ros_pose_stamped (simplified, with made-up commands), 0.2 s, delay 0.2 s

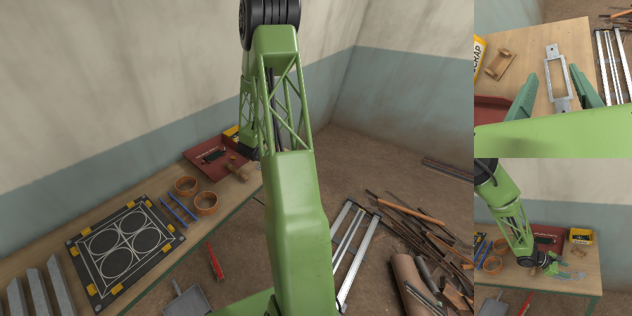R 744 -254 869, 47 -60 -65, -79 -61 0, 57. Base. Camera 21 166 1523, 73 -26 -64, -34 -94 0
pose: {position: {x: 0.7442, y: -0.2539, z: 0.8687}, orientation: {x: 0.815, y: -0.399, z: 0.378, w: 0.184}}
gripper: {position: 0.0570}
base: {forward: 0.0000, left: 0.0000, turn_left: 0.000}

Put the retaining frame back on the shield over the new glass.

pose: {position: {x: 0.7432, y: -0.2554, z: 0.8683}, orientation: {x: 0.815, y: -0.399, z: 0.378, w: 0.185}}
base: {forward: 0.0001, left: -0.0001, turn_left: 0.000}
